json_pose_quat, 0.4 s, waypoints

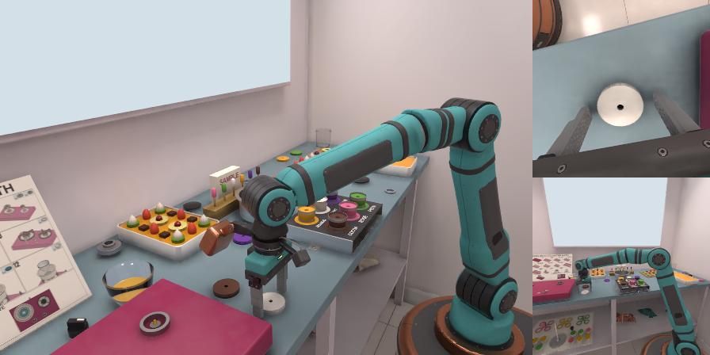R 280 733 20, 0 0 -100, -26 97 0, 85. Base. Camera -202 1181 524, 69 -64 -33, -68 -73 -2
{"arm": {"position": [0.280, 0.733, 0.020], "rotation": [0.000, 0.130, -0.992, 0.002], "gripper": 0.085}, "base": [0.000, 0.000, 0.000]}

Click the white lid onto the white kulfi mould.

{"arm": {"position": [0.280, 0.733, 0.014]}}
